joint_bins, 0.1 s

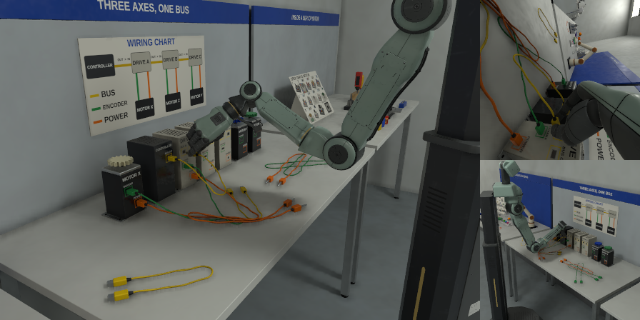R joints -28 17 103 40 -80 -100, 553 401 146, 58 36 -73, -51 86 1, 3, tips 20 41 148, 21 71 151, 8 54 76, -13 52 67. Torso joints 674. Base. Camera -560 838 521, 83 -45 -32, -48 -88 0

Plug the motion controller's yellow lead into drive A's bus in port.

128 130 126 129 127 126 0 128 128 128 128 128 128 128 128 128 128 128 128 128 128 128 128
